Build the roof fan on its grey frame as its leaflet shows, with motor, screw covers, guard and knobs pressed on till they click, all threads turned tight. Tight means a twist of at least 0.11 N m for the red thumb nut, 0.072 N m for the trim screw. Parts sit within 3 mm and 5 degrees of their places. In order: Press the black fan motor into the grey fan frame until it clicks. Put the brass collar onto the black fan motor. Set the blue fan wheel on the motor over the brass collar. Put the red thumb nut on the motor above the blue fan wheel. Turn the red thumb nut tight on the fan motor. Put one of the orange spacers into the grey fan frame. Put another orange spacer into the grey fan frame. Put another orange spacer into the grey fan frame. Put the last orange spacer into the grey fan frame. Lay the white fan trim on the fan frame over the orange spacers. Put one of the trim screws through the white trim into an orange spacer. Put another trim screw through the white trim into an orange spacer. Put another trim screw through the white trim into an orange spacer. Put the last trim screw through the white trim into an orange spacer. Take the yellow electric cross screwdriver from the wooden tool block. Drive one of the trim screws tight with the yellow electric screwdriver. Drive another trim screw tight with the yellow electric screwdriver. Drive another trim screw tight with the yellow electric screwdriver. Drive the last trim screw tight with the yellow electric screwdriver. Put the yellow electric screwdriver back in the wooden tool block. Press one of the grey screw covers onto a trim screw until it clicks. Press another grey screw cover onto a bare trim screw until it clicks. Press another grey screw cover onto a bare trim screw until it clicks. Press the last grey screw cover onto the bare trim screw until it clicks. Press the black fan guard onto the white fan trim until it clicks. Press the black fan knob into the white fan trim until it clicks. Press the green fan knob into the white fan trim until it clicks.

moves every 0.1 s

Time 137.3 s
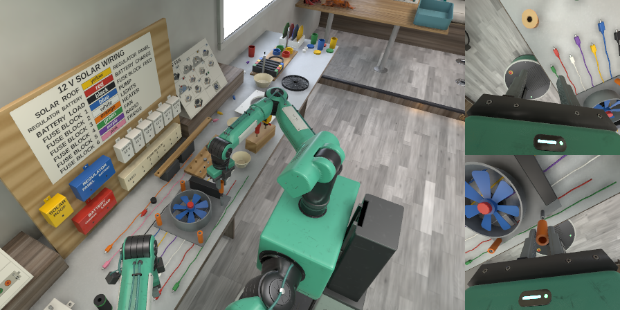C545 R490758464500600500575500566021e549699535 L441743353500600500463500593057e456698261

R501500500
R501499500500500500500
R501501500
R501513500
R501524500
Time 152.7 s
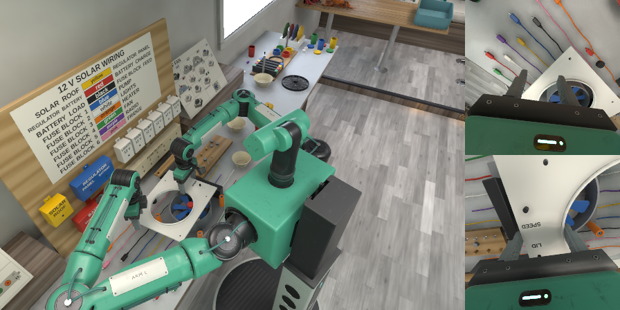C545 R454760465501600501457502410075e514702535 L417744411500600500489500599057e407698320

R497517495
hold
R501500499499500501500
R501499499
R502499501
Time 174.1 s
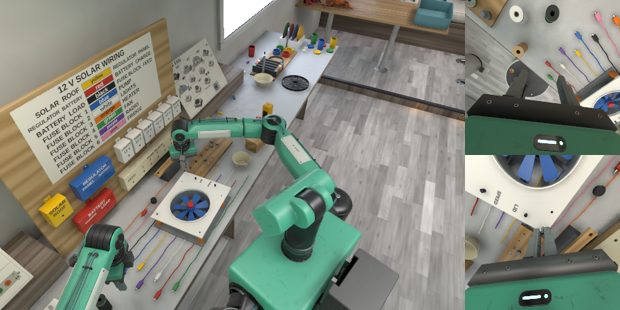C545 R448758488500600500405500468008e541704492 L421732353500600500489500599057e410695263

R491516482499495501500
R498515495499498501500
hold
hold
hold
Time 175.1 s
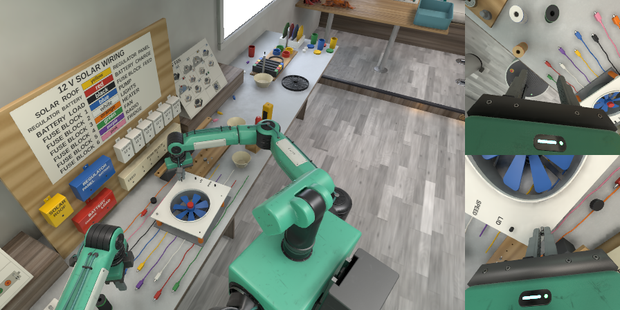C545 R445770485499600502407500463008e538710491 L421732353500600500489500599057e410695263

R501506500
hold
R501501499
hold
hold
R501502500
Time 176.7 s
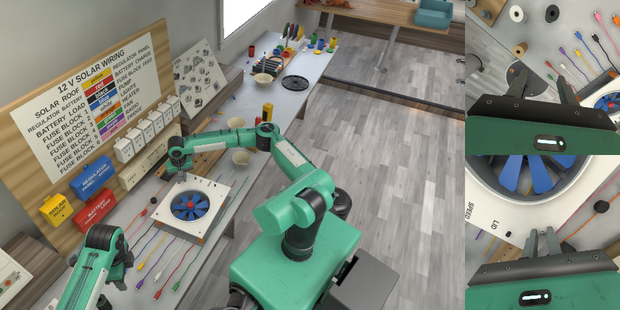C545 R445774485499600502407500463018e538712491 L421732353500600500489500599057e410695263

R502468502e501484500
R507457508e505478502
R513456518e510479504
R523471534e519487508
R531487549e526495511
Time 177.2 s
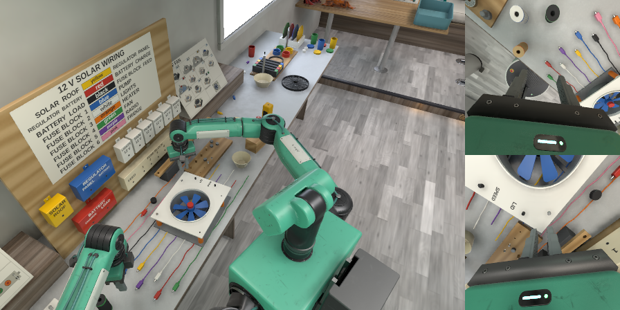C545 R449756492499600502407500463018e543703493 L421732353500600500489500599057e410695263

R536497556499500500500
R537500555499500500503
R536505554
R533512550499500499500e520507506
R526530539e513513504
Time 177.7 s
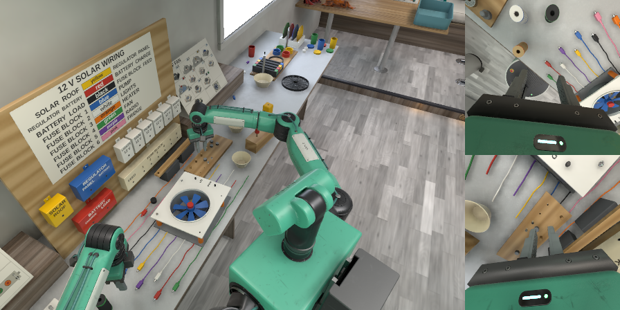C545 R468758520500600500407500463021e558705498 L421732353499600500489500599057e410695263

R517544525e507518502
R508545511
R503532503
R501517499
hold
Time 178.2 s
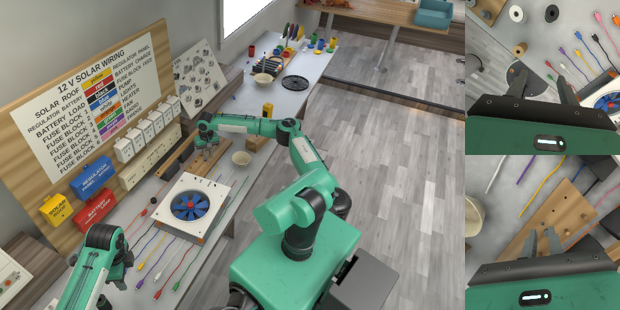C545 R472776527500600500407500463021e561713499 L421732354500600500489500599057e410695263

hold
hold
R500511500
R500523500
R501527499
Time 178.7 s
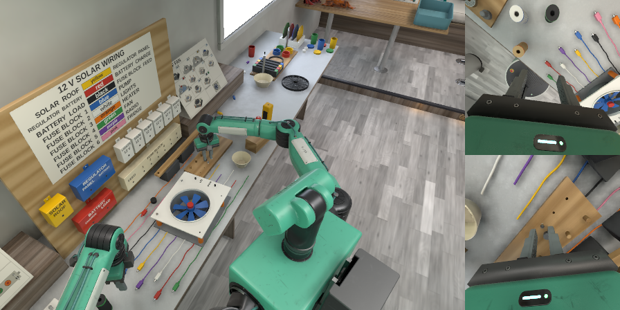C545 R472781527500600500407500463021e560715499 L421732353499600500489500599057e410695263

R501521499
R501512499
hold
R501499499
R501499499500500501479
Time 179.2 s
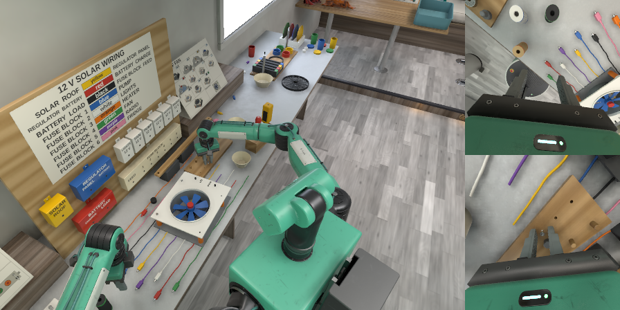C545 R472787527500600500407500463021e560718499 L421732353499600500489500599057e410695263

hold
hold
hold
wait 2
R501488500
R501476500
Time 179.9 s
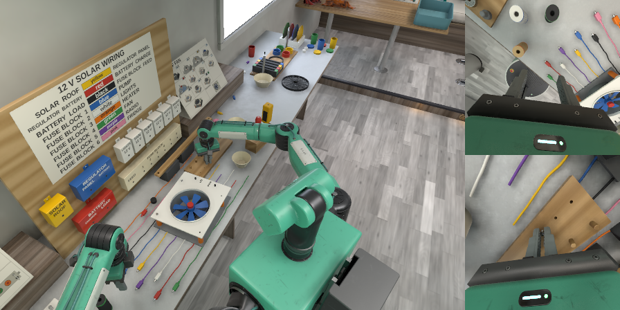C545 R472786527499600500407499463008e560718499 L421732354500600500489500599057e410695263

R501469500e500484500
R502470499 Le499499502
R502470499
R502472499500500499500e497488500
R500469499e496484499 Le500497502
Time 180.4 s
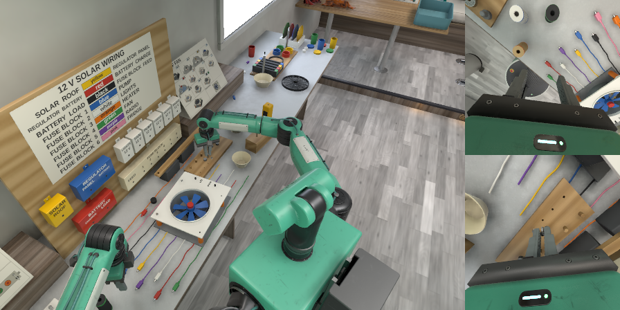C545 R472771527500600500407500463008e561711499 L421732354500600500489500599057e410695263

R500471493500498500500e499485499
R501479475500493500500e505492500
R501486456500488500500e508494501
R502494441500484500500
R501494436499483500500
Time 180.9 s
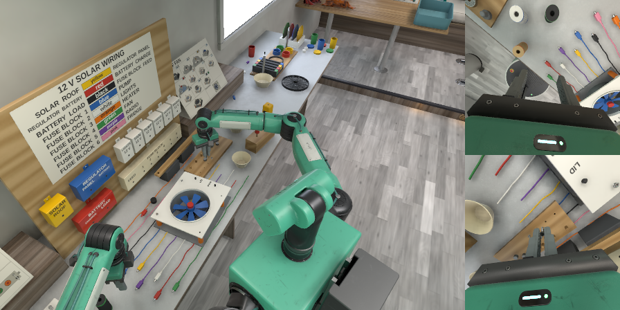C545 R472761511499600501414500449008e565706500 L421732354499600500489500599057e411695263

R502497434499482499500
R501497434499482499500
R500497433499482500500e490498498
R500497433499482500500e486497497
R501496434500482500500e480495495
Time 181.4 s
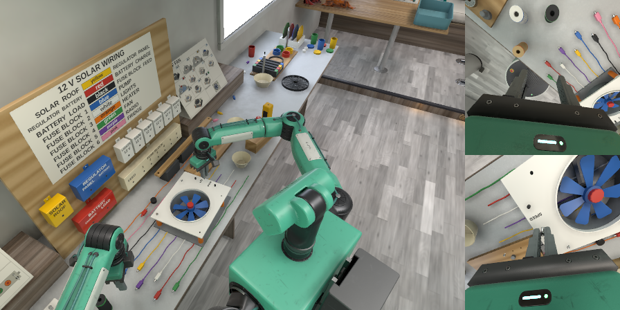C545 R471760477500600500434500425008e562705499 L421732354500600500489500599057e411694263

R501497434500482500500
R501496434499482500500
R501497434499482500500
R501496434499482500500e465496487
R501496435499482500500
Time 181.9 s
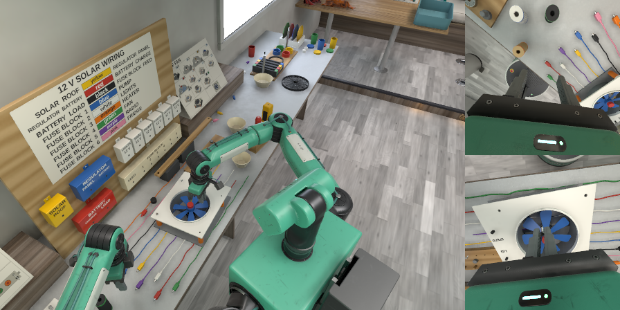C545 R471758443500600500462500407008e547703495 L421732353500600500489500599057e411694263

R501497437500482500500
R501501442500484500500
R501510461499489500500
R502518481499494500500
R502515495
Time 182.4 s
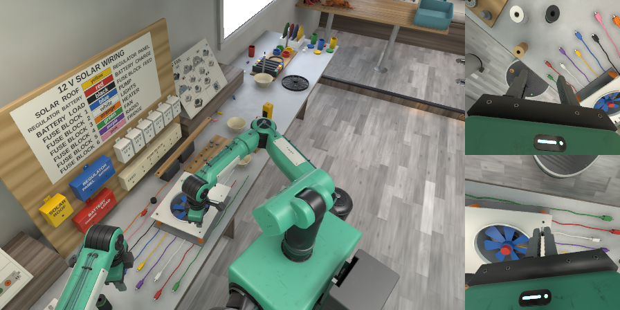C545 R470762419500600500485500401008e532705488 L421732353500600500489500599057e411694263

hold
hold
hold
R499508501499500502500
R498517501499500503500e503508502
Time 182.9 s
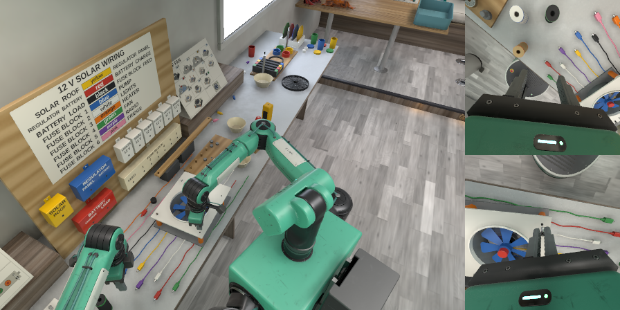C545 R470764418499600500486499401008e532707488 L421732353500600500489500599057e411694263

R499518501499500502500
R500512501
R501507500
R502507500
hold
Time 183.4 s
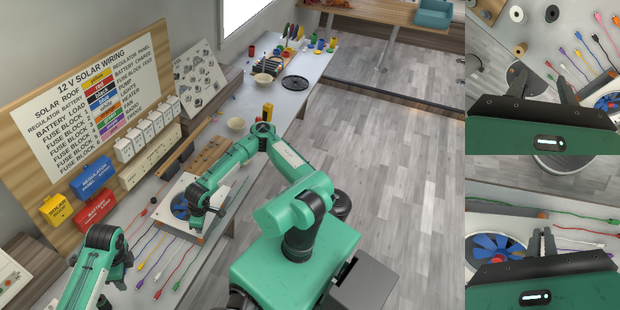C545 R469771419497600499485499401008e533710488 L421732353499600500489500599057e411695263

hold
hold
hold
R501502500
R501504500
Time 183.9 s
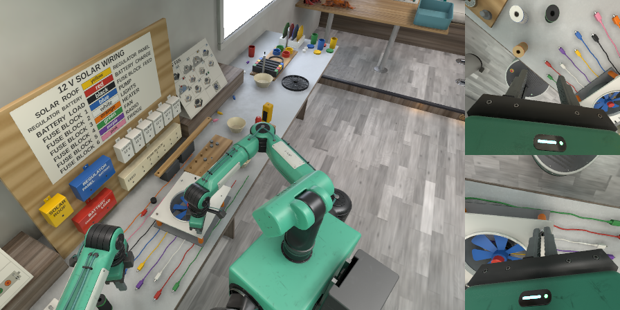C545 R469772419498600499486499401008e533710488 L421732353500600500489500599057e411695263

R501506500
R501505500500500500510
R501503500
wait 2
R501498500
R501484500
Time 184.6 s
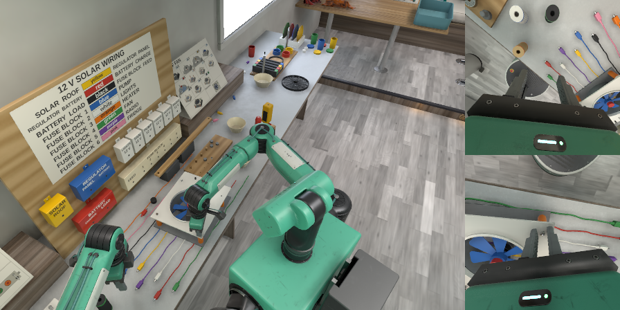C545 R469774419498600499486499401018e532711488 L421732353500600500489500599057e411695263

R502470503500502501500
R503467519500512501500
R504475537500523500500
R504487555500532499500e534492516
R504496563500538499500e537496516
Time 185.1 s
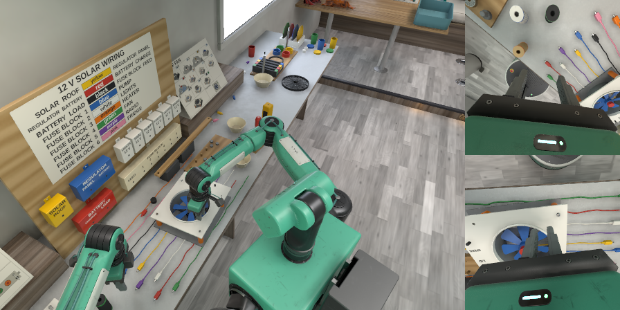C545 R470762433497600500458499409018e542705493 L421732353500600500489500599057e411695263

R504499567500540500500e538501515
R505499566500540500500e535501512
R505499566500540500500e533500510
R504499566500540500500e527500507
R504499567500540499500
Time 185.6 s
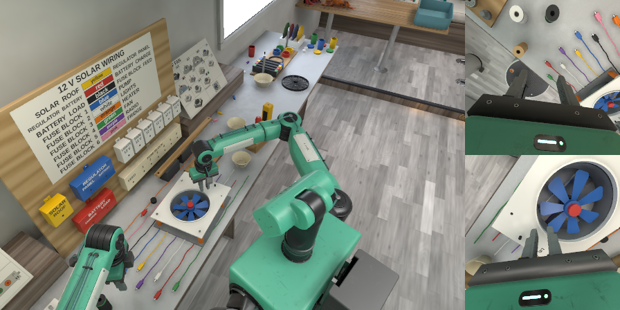C545 R472761467498600500408498461018e561705499 L421732353500600500489500599057e411696263

R505500566500540499500
R505500566500540500500
R504500566500540500500
R504499566500540500500e503500501
R504499566501540500500e498499500
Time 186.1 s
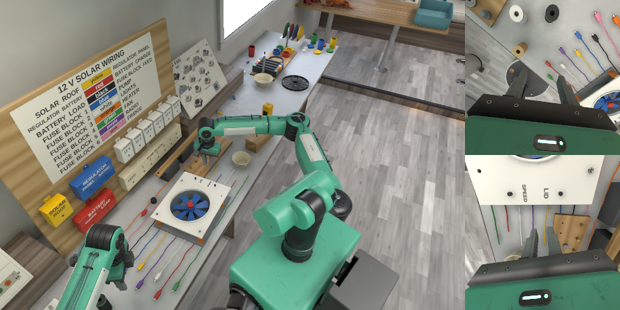C545 R475762502499600500405499533018e568706500 L421732354499600500489500599057e411695263

R504499566501540500500e494499499
R504503564500539500503e489502498
R502514556500534500500
R502529543501526500500
R501535524501515500500
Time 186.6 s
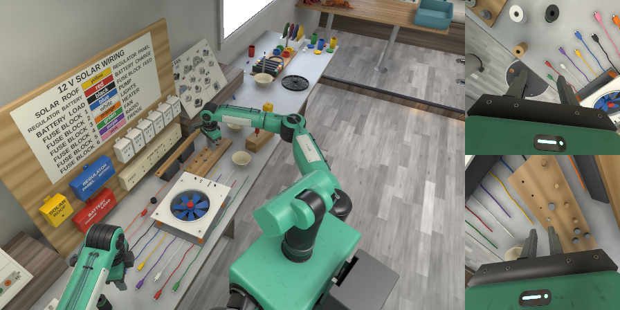C545 R477768533500600499444501583021e564709500 L421732354499600500489500599057e411696263

R501530508
R500518499
hold
R500500499
hold
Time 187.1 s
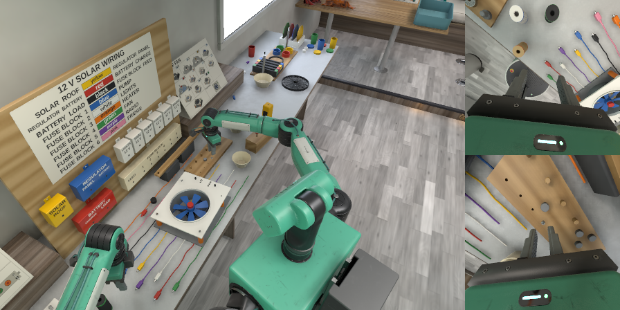C545 R477776535500600500448500585021e563713500 L421732353499600500489500599057e411696263

R500501500
R499511500
R499521499
R499525499
R500522499e495510498
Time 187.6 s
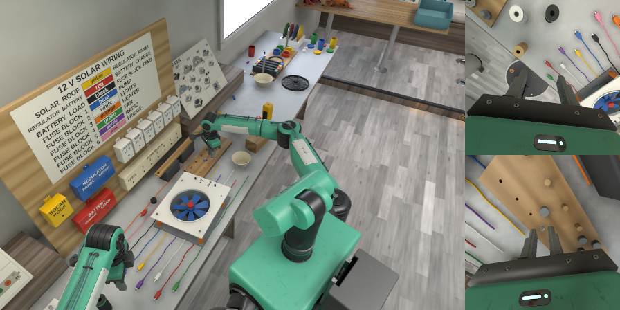C545 R476784535500600500448500585021e561717499 L421732354499600500489500599057e411696263

R501513499e494503499
Re498502499
hold
R501499500500500500479
hold
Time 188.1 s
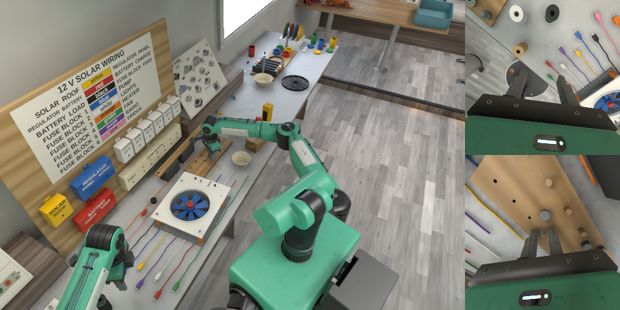C545 R476787535500600500448500585010e561718499 L421732353499600500489500599057e411696263

hold
hold
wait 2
R501487499
R501475499
R501467500
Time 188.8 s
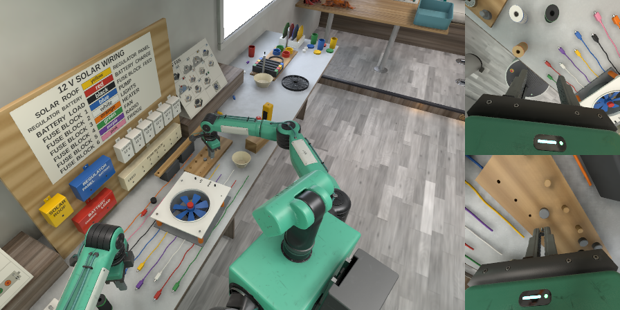C545 R476782535500600500448500585008e562716499 L421732354500600500489500599057e411696263

R502468499e499485500
R501469500e498485499
R501468499e499486499
R504470494e503489500
R508471486500498500500e511486501
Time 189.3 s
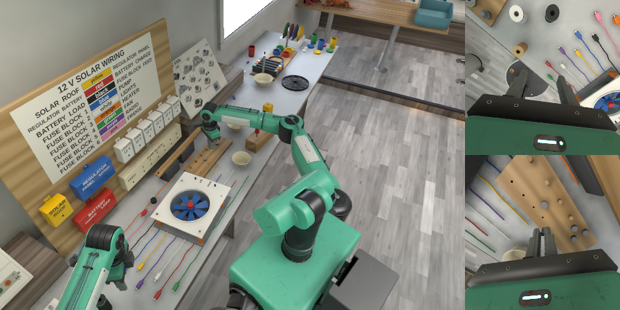C545 R477766535500600500448500585008e563709500 L421732353500600500489500599057e411696263

R517480468500494500500
R527490451500491500500
R532495440499490500500
R532496437499489500500e536497502
R528496435499488499500
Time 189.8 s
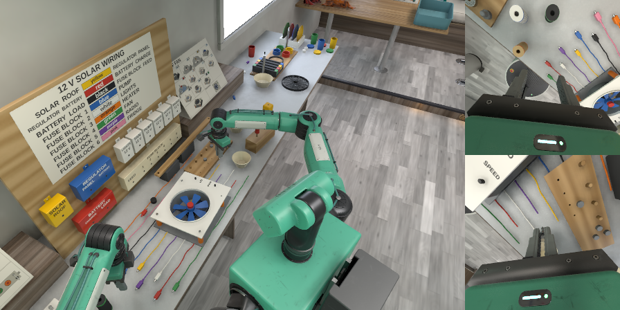C545 R488761510499600501435499576008e582705501 L421732353499600500489500599057e411696263

R523495433499488499500
R514495431499486499500
R504494431499484500500
R494495432499483500500e474495499
R487497437499484499500e466494499
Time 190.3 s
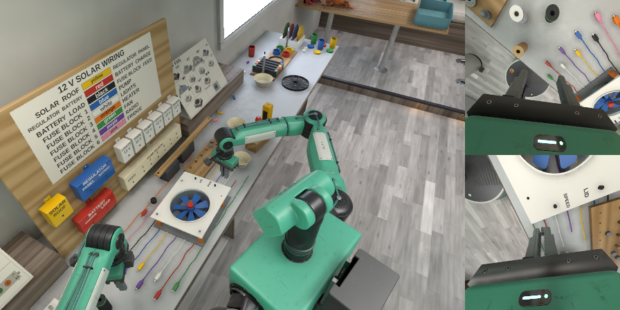C545 R493758475499600501418499557008e582704501 L421732354499600500489500599057e411696263

R488508455499489499500e470501499
R493518476499494500500e481508499
R499516491
hold
hold
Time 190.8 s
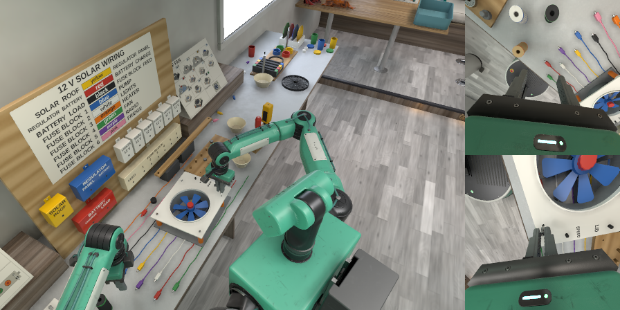C545 R489763463500600500412500548008e574705501 L421732354499600500489500599057e411696263

hold
R501508503501500500500
R503517506502500500500
R503518505
R502513502
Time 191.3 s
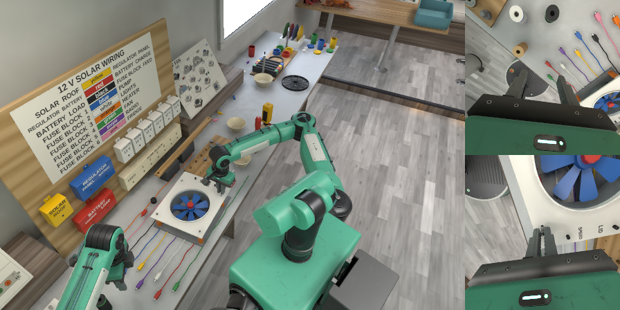C545 R490768464500600501412499548008e574707501 L421732353500600500489500599057e411696263

R501508500
R501507499
hold
hold
hold
R501501500
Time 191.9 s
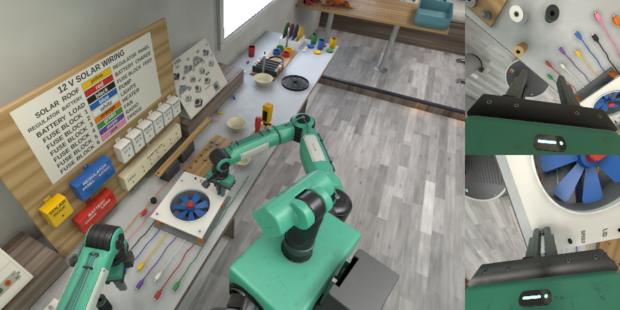C545 R490772464500600502412499548008e574709501 L421732353500600500489500599057e411696263

R501504500
R501506500
R501506500500500501510
hold
hold
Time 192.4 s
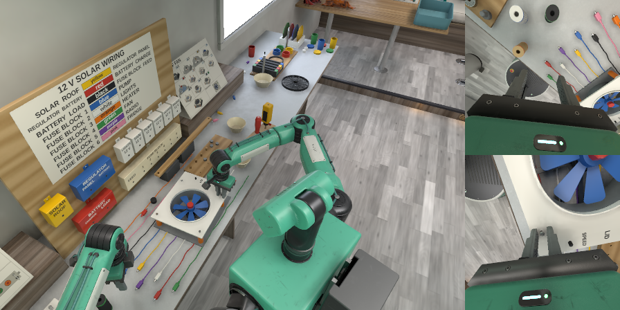C545 R490774465499600502412498548017e575710501 L421732353500600500489500599057e411696263

hold
R501497499
R501484499
R502468501e501483499
R506456509500504500503
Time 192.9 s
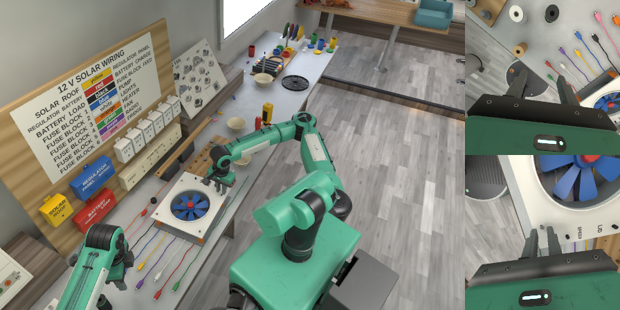C545 R490765465499600502412498548018e575707501 L421732354500600500489500599057e411696263

R513454519499509500508
R523463534498516501500
R531475547497521502505
R535482553497524503500e552498496
R535483554497525503505
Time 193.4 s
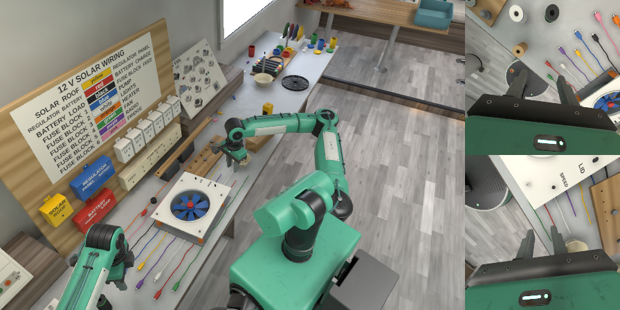C545 R504750486495600498433499575036e595702500 L421732354499600500489500599057e411696263

R534483554498525503500
R534483554498525503505
R534483554498525503500
R534482554498525503506e530499491
R534482554499525503500
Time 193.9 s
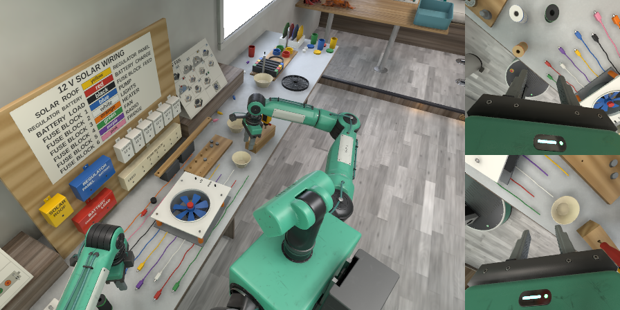C545 R520742512489599496469500595047e616703496 L421732354499600500489500599057e411696263

R534482554500525503505
R534483555500525504500
R533482555501525504505
R534482555501525504500
R534482555501525503505e503495498
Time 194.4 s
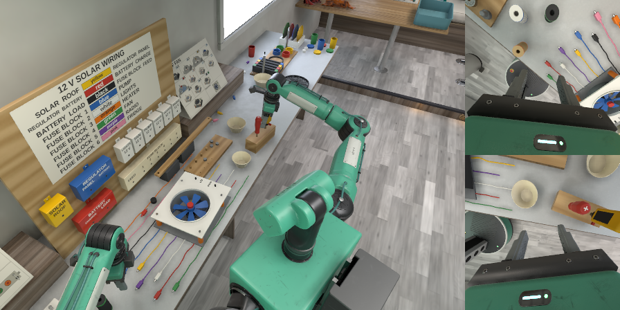C545 R540732543481598503519500598062e624704492 L421732354499600500489500599057e411695263

R534483555501525503500
R533482555502525504505
R532483554503524503500
R530486550503522503500
R521500534502516502500
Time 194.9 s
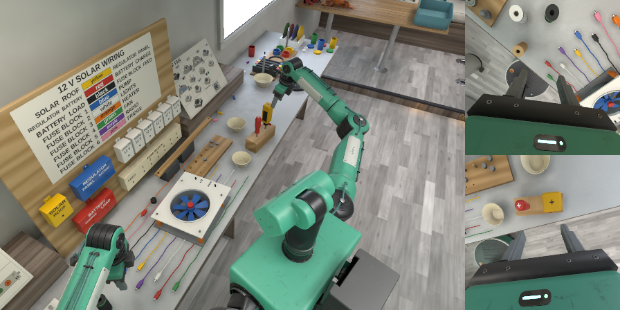C545 R557725571478597514557501582067e622702493 L421732354499600500489500599057e411696263

R511513517502509501500
R503513506
hold
hold
hold
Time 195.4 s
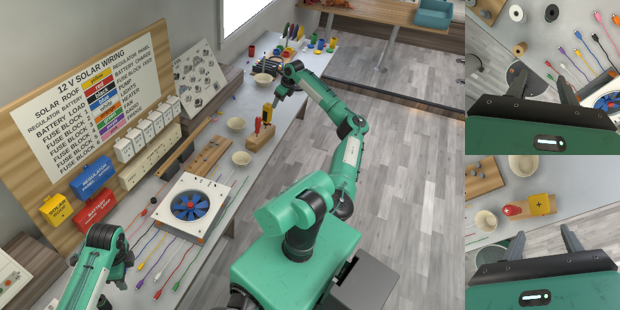C545 R559730574479596516561500579067e623703493 L421732354499600500489500599057e411696263

hold
hold
R499498498
hold
hold
hold
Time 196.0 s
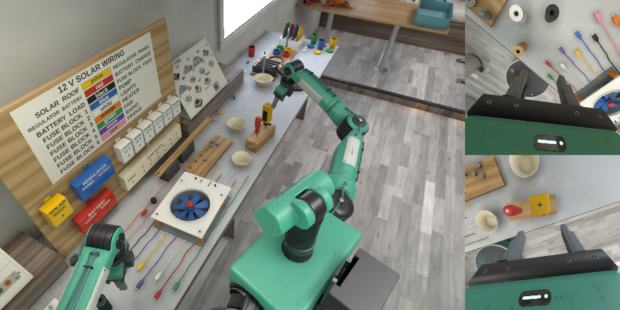C545 R559730573479596516561500579067e623703493 L421732354499600500489500599057e411696263

R493508504e492497503
R487517509
R484523512500501499500
R485525511
R487525508
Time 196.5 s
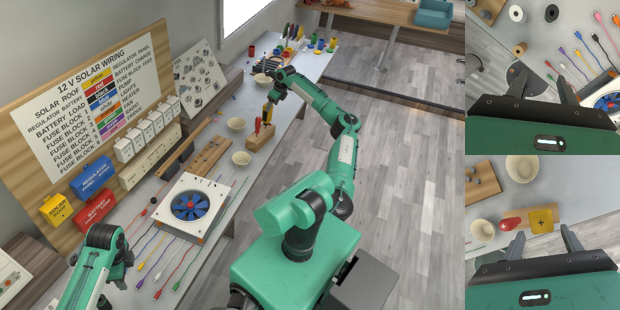C545 R552740579480597516562500579067e616704495 L421732354499600500489500599057e411696263

R491524506
R492524505
R492524506
R492522505
R493518504
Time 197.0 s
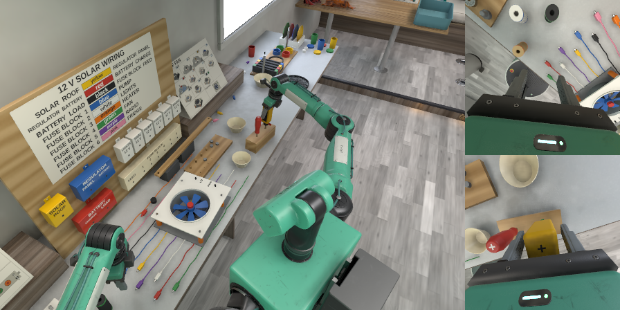C545 R547753582480597516562500579067e612707497 L421732354499600500489500599057e411696263

R496510502
hold
hold
R501498498500500500461
hold
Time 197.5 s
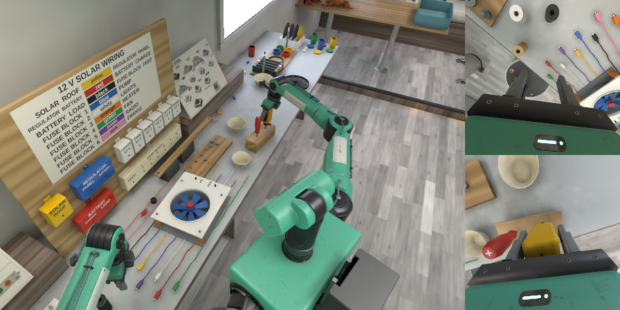C545 R547755583480597516562500579046e610708498 L421732354499600500489500599057e411696263

hold
hold
R500499499500500500490
R500499499500500500490
R500499499500500501490
hold
hold
R500499499
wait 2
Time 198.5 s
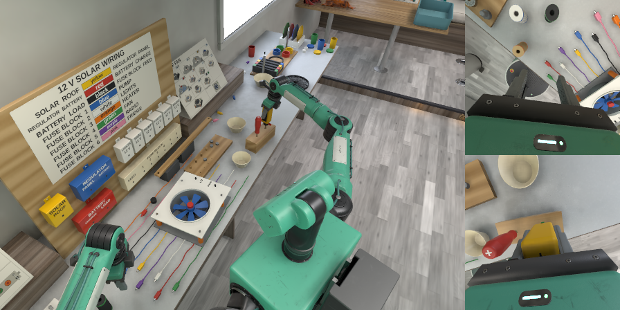C545 R547754583480597516562500579042e610708498 L421732354499600500489500599057e411696263

hold
R500484499
R500470499e495487501
R500459498501500500500
R500456498
